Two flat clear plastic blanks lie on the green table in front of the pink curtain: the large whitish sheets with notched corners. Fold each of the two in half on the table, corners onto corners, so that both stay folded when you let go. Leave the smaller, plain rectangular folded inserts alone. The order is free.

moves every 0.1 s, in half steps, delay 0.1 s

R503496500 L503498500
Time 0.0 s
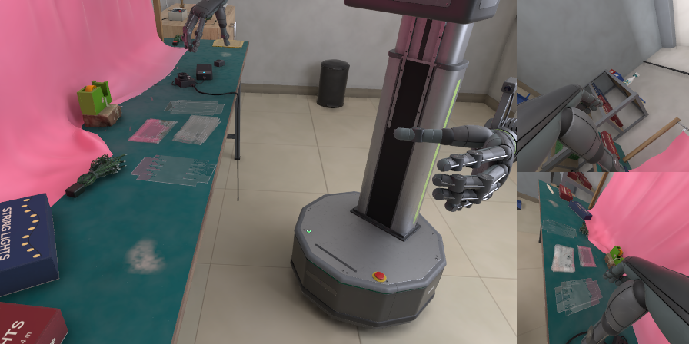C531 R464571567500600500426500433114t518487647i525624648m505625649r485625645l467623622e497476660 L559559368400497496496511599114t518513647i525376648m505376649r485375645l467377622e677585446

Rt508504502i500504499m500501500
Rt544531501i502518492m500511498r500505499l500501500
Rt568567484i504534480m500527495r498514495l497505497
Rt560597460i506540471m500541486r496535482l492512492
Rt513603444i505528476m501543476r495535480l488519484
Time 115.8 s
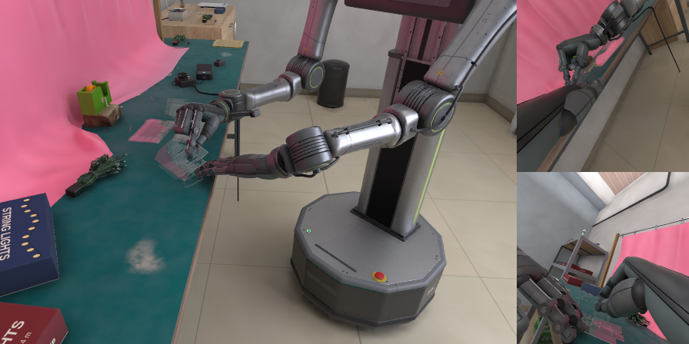C531 R462606449475557422456421457000t516546650i520561649m508553576r488551568l474549562e543591563 L495629433476597505575522438035t566377588i532330616m505318622r479328616l453354601e597575451

hold
Li500501501
R501500499
hold
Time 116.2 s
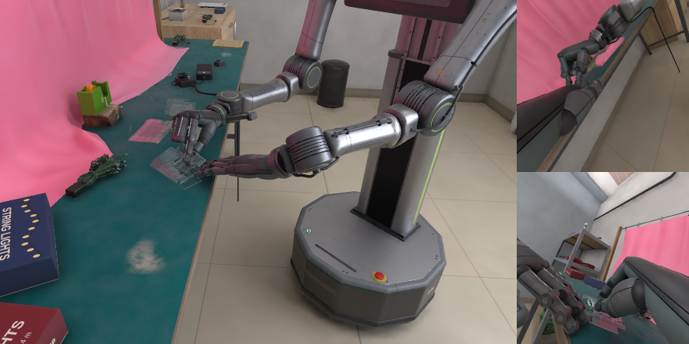C531 R461610448477561424453425454000t516546650i520561649m508553576r488551568l474549562e542590562 L495629433476597505575522438035t566377588i532330615m505318621r479328616l453354601e597575451

hold
Lm501503504
hold
R504496501504498499500t502508498i501498499m500500501r499500500l500500501 L506502497
R510496504508498497500t501485502i498520504m500499505r499499502l500499502 L508500494
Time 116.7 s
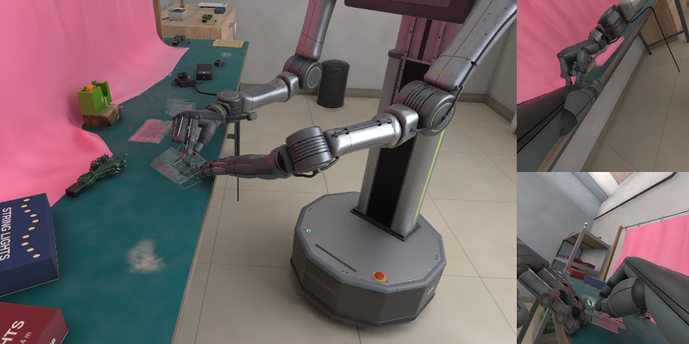C531 R461610448477561424453425453000t516546650i520561649m508553576r488551568l474549562e542590561 L495629433476597505575522438036t566377588i532329615m505317621r479328616l453354601e597576451

R511496509514500494500t501459500i498541502m500498509r500498507l501498506 L513498493
R514498511517500494500t501453498i498546501m500498509r500499505l500499505 L516496490
R513496513520500494500t501465497i500533498m500500507l500499503 L516494490
R514502514525498492500t500469496i500523496m500500503r500500502l500500502 L521494484m500503503
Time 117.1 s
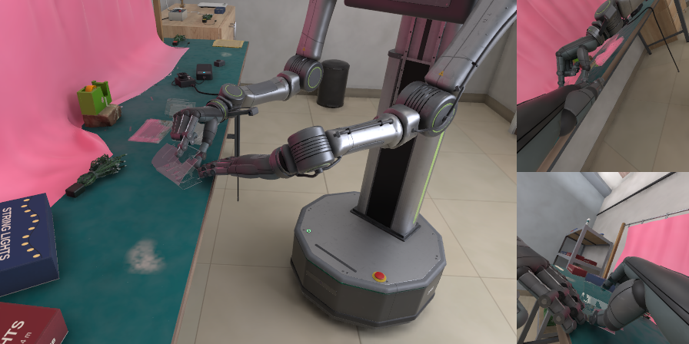C531 R463608449479567429452430448040t519518650i518601653m508551587r488549574l474547567e543590562 L496629432477597505575521438035t566377588i532330616m506318622r479328616l453354601e598576451

R511504514531498489500t499469495i499515496m500501502r500500502l501500502 L527492479
R508504511535500487500t498466495i499510497r500500502l501500502 L535488470i500499499m500502502
R508504511541500485500t498466494i500507498r500500502l501500502 L550482462499496499500
R508506511545500483500t498467493i500505498 L564474456500492500500m500501501
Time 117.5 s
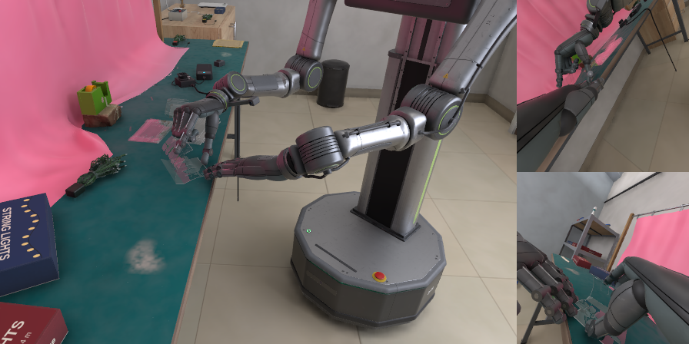C531 R464607450484579441449442437057t521506649i518610652m508552588r488549577l475547570e542590561 L501627428477597504576520438034t566377588i532330616m506320624r479328616l453354601e602577449

R508508514550500482500t497482496i500508498r500499502 L578462451500484500500m500498498
R508512514552500482500t497504500i500501500m500500498r500499500l500500499 L591448449500478500500
R507512513551500483500t498522501i500490501m500500496r500500497l500500497 L598440448500472500500m500498497
R507508510551498483500t500533500i501477502l501500497 L602436446500468500500
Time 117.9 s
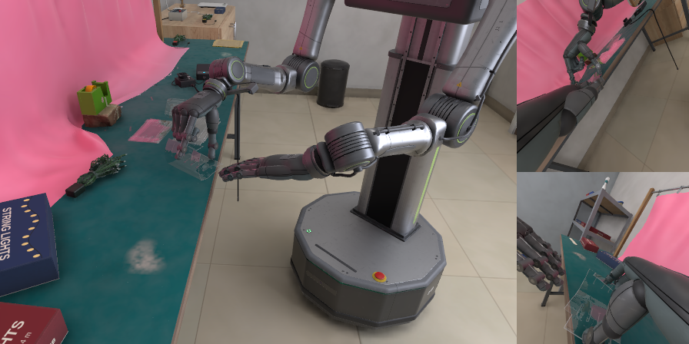C531 R466610453493593464444466424059t518504649i518609652m508552587r488548577l474547569e537588555 L514621420476597502582521446035t566377588i532330615m506318622r479328616l453354601e614582448

R506502508550498485500t501523499i501483501m500500496r500500497l501501497 L598436439500468500500
R507500507550498482500t500509499i501493499m500500496r500500497l501501497 L593440432500468500500
R506498506550498482500t498475500i499522495m500500504r500499503l500500502 L585446418501468499500
R504496504550498482500t499470500i499529494l500499505 L578454408500468497500
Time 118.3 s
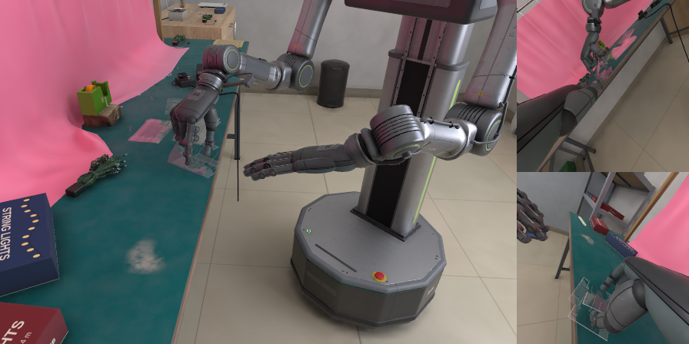C531 R467611455502599489443492418037t519520648i519597652m508552583r488548574l475547566e531584546 L528612410476597498590521461035t566377588i532330615m506318621r479328616l453354601e629585444

R504492501551498483500i499527494 L572456400499468499500
R504492499547498485500i500507499r500500502l500500502 L570458397499468499500
R501498496534498489500i500497502 L570458394500468500500
R497504494 L570458394500470500500
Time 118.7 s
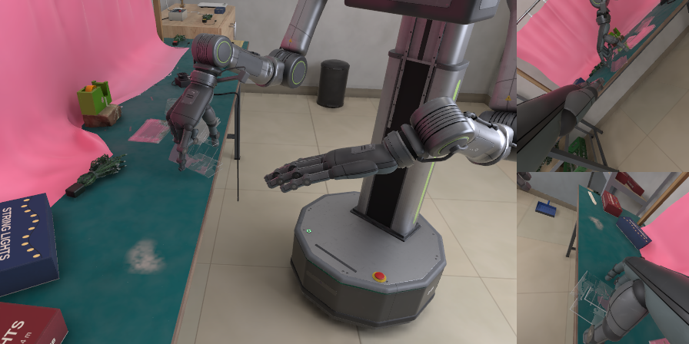C531 R468610456511599513444517419072t518496648i518619648m508552588r488548578l474547571e524578535 L539605393478597494595520477035t566377588i532330615m506318621r479328616l453354601e641583433

R496498496508500497500i500496501 L568458395500470500500
R499484499 L568458395499468501500
R500462500i500499500 L568458395497468500500
R500446500 L565460401497470500500
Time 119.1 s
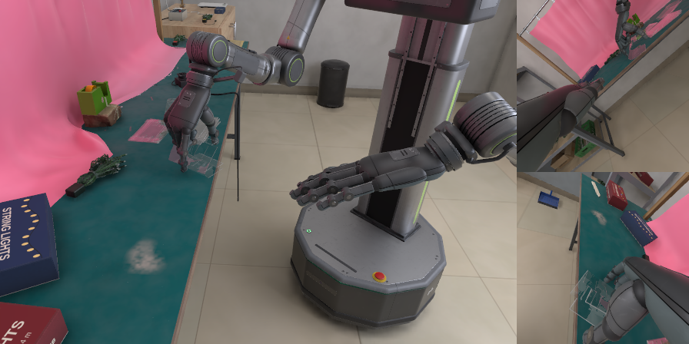C531 R467609456512598517444521420070t518496648i518615649m508552588r488548578l474547571e522577533 L550599377479597491598521493035t566377588i532330615m506318621r479328616l453354601e653577421

R497436497 L548470429499478499500
R493432493 L528482460
R484436484
R479444479
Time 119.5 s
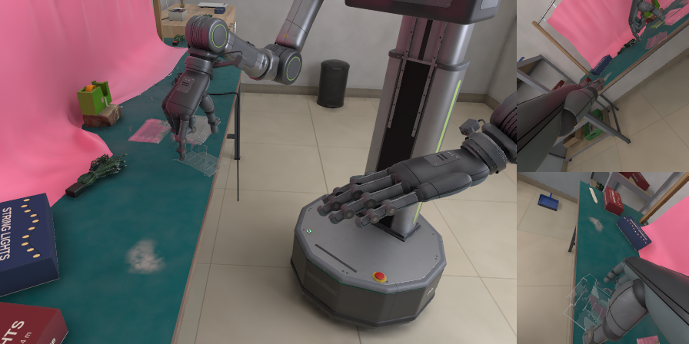C531 R466599454512598517444520420070t518496648i518615649m508552588r488548578l474547571e519574530 L556596367480597489598520503035t566377588i532330615m506318621r479328616l453354601e659573415

R480462483
hold
hold
R500496500
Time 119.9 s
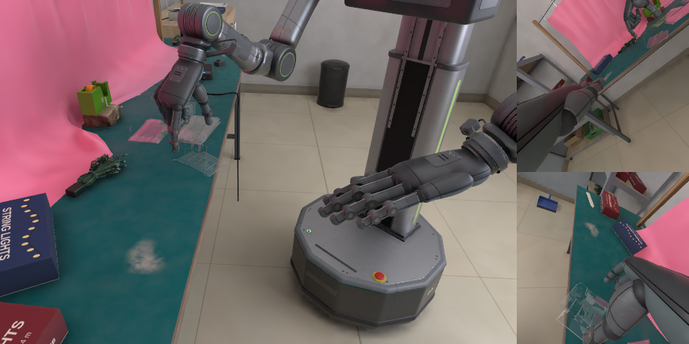C531 R464595452512598517444521420070t518496648i518615649m508552588r488548578l474547571e515571528 L556596367480597488598520503035t566377588i532330615m506318621r479328616l453354601e659573415

hold
hold
hold
hold
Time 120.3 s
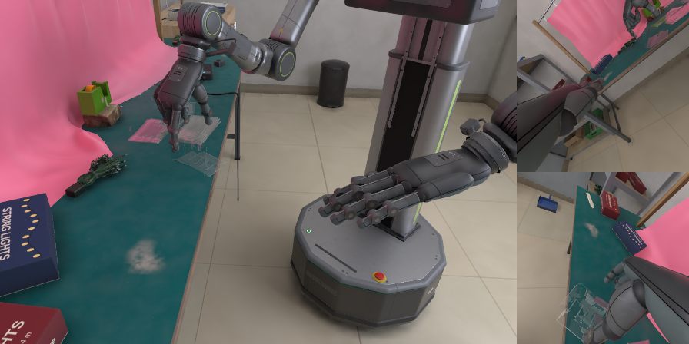C531 R464595452512598517444521420070t518496648i518615649m508552588r488548578l474547571e515571528 L556596367480597488598520503035t566377588i532330615m506318621r479328616l453354601e659573415

R500500503 L497496503
hold
R499500504
L500498503
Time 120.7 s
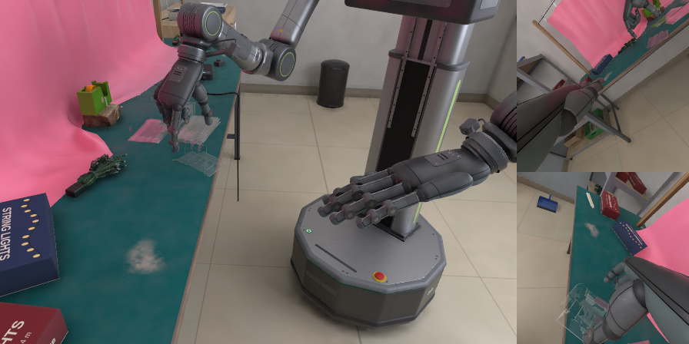C531 R464595452512598517444521420070t518496648i518615649m508552588r488548578l474547571e515571528 L556596367480597488598520503035t566377588i532330615m506318621r479328616l453354601e659573415

hold
hold
R516488518501500499500
R527478533503502497500
R540472545506502497500
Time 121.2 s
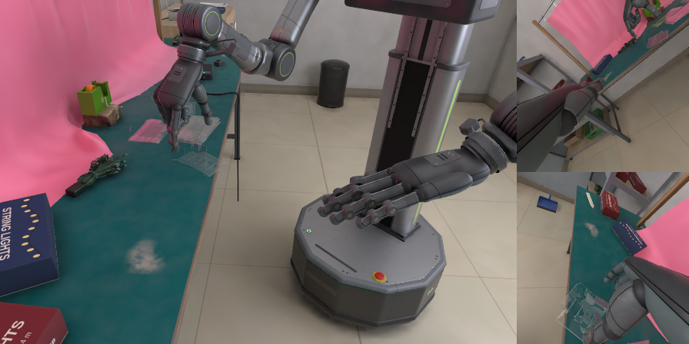C531 R465594453512598517444521420070t518496648i518615649m508552588r488548578l474547571e515571528 L556596367480597488598520503035t566377588i532330615m506318621r479328616l453354601e659573415

R541472550
R540482548
R535492544503500497500
R532502541
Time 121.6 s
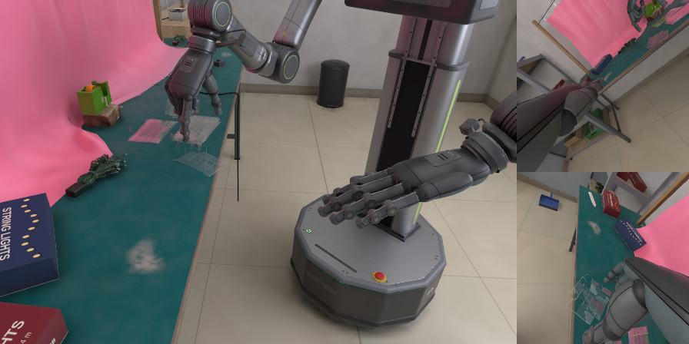C531 R471591460513597519444523421070t518496648i518615649m508552588r488548578l474547571e519575531 L556596367480597488598520503035t566377588i532330615m506318621r479328616l453354601e659573415

R530514538
R528522534
R525532531
R524538527
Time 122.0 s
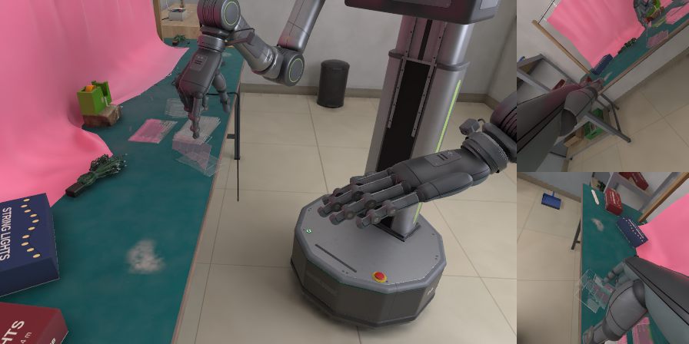C531 R475593465514597520444524421070t518496648i518615649m508552588r488548578l474547571e524578534 L556596367480597488598520503035t566377588i532330615m506318621r479328616l453354601e659573415

R518542524
R516544521
R511544517
R506544511
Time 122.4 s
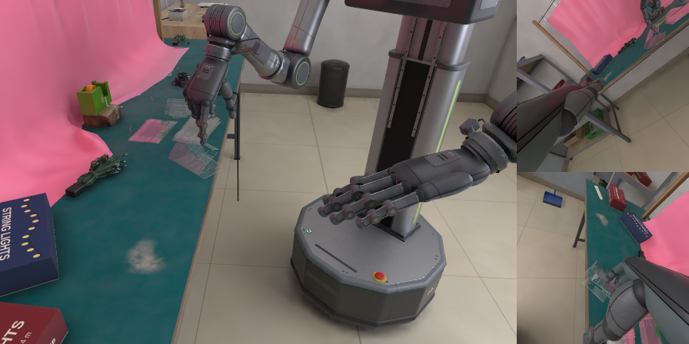C531 R478599469514597520444524421070t518496648i518615649m508552588r488548578l474547571e530581538 L556596367480597488598520503035t566377588i532330615m506318621r479328616l453354601e659573415

R499540504
R487532496
R477524486
R469518480
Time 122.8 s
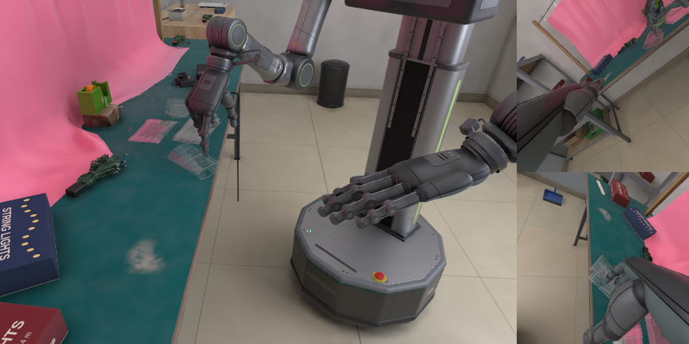C531 R478606469514597520444525421070t518496648i518615649m508552588r488548578l474547571e530582539 L556596367480597488598520503035t566377588i532330615m506318621r479328616l453354601e659573415

R462510473
R460508472
R460506472
R466508474
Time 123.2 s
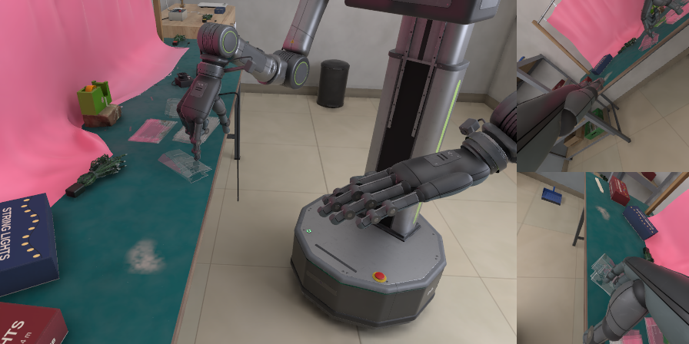C531 R472608465514597520444525421070t518496648i518615649m508552588r488548578l474547571e525579537 L556596367480597488598520503035t566377588i532330615m506318621r479328616l453354601e659573415

R472510480
R480514486
R486514491
R493502496
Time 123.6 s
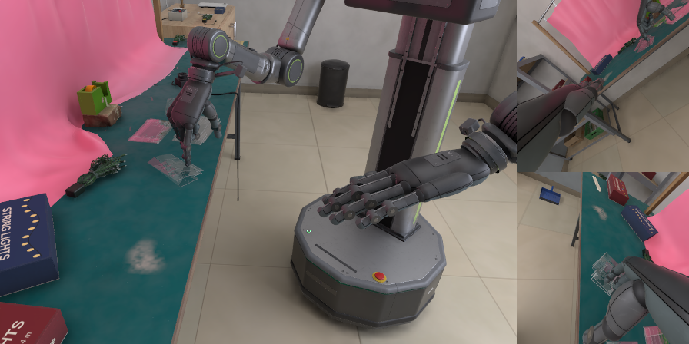C531 R468610461514597520444525421070t518496648i518615649m508552588r488548578l474547571e522577535 L556596367480597488598520503035t566377588i532330615m506318621r479328616l453354601e659573415

R496486499
R497470497
R496462496
R492456491
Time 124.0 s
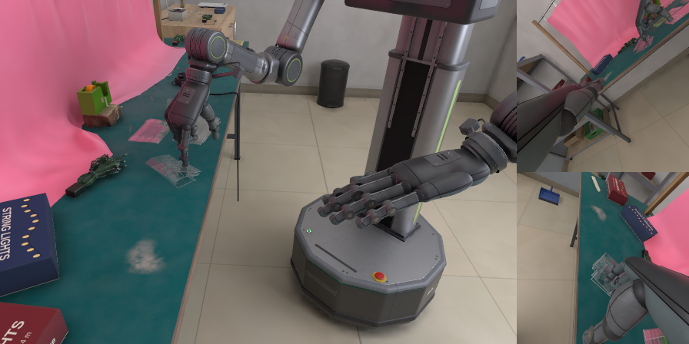C531 R467608460514597520444524421070t518496648i518615649m508552588r488548578l474547571e520577535 L556596367480597488598520503035t566377588i532330615m506318621r479328616l453354601e659573415

R489452489
R484448484
R484450484
R489462489
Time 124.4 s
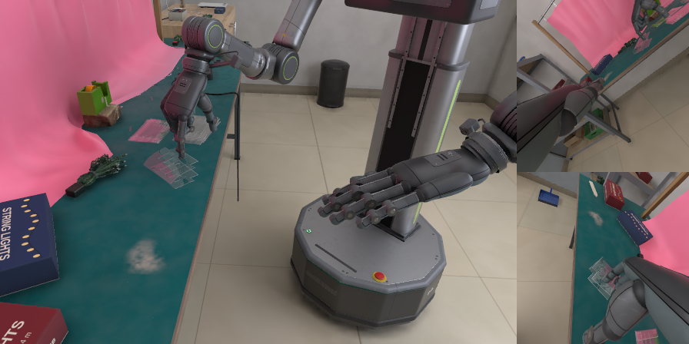C531 R465601458514597520444524421070t518496648i518615649m508552588r488548578l474547571e516573532 L556596367480597488598520503035t566377588i532330615m506318621r479328616l453354601e659573415

R494478494
hold
hold
hold
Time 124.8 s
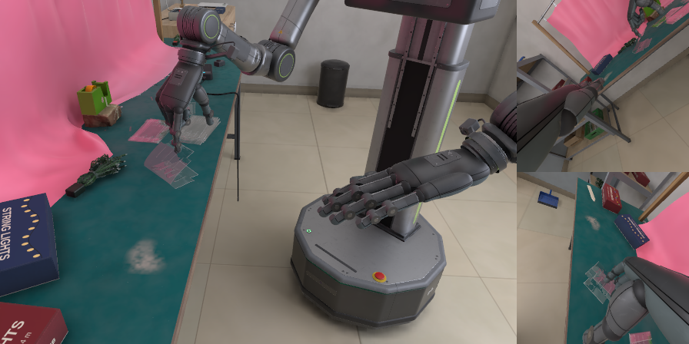C531 R464597456514597520444524421070t518496648i518615649m508552588r488548578l474547571e515572530 L556596367480597488598520503035t566377588i532330615m506318621r479328616l453354601e659573415

hold
R490510490500512500500t500498500i500503500
R479524479500522500500t500494500i500506500
R475532472500528500500t500492499i500508499
R477534474500526500500
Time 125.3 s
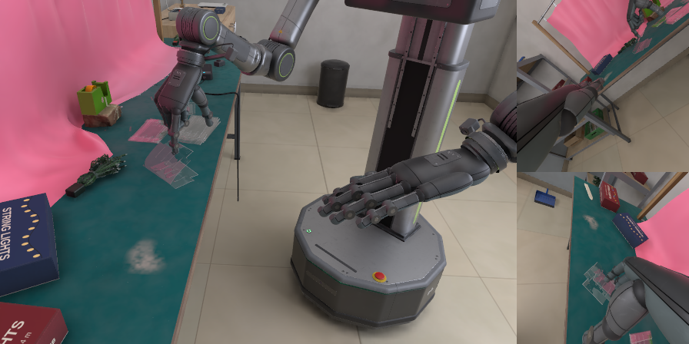C531 R462600455516597519439525425077t518491648i518620649m508552588r488548578l474547571e514571529 L556596367480597488598520503035t566377588i532330615m506318621r479328616l453354601e659573415

R486528483
R493526493
R500522500499504501500
R500522503
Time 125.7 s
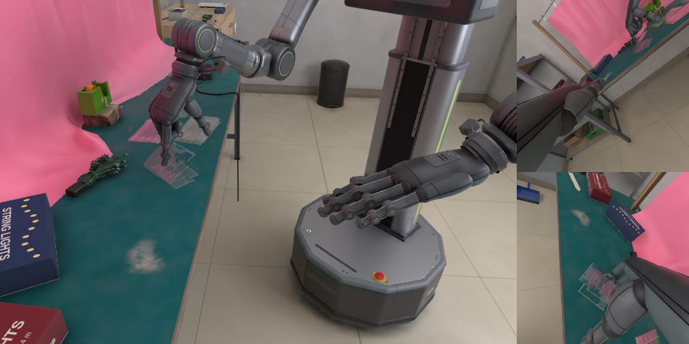C531 R460604451517597518433525431082t518487647i518623648m508552588r488548578l474547571e515570527 L556596367480597488598520503035t566377588i532330615m506318621r479328616l453354601e659573415

R501522504
R500522503
R500520503i500502499
R499518501
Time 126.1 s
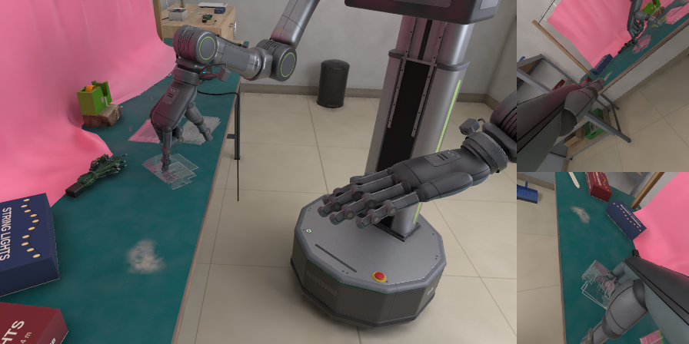C531 R460608452517597517432524431082t518487647i518623648m508552588r488548578l474547571e516571528 L556596367480597488598520503035t566377588i532330615m506318621r479328616l453354601e659573415

R497518500
R497516500
R497514500
R499506501i500505498
